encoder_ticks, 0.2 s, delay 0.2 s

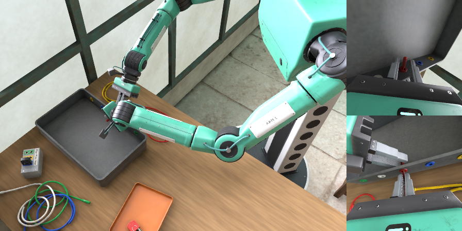R joints 60 31 -82 81 61 -33 -158, 725 -57 52, 48 53 -70, 58 -79 -20, 5. L joints 49 7 -44 59 -124 61 62, 763 -20 50, 29 -55 -78, 46 -63 62, 24. Torso joints 744. Base. Camera 703 832 1145, -14 -59 -79, -98 22 1
2733,2396,1116,2969,2747,1672,251,5,2601,2126,1547,2723,639,2745,2753,24,744,0,0,2048

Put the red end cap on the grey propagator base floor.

2733,2396,1116,2970,2747,1672,251,0,2602,2125,1547,2721,639,2745,2753,0,744,0,0,2048
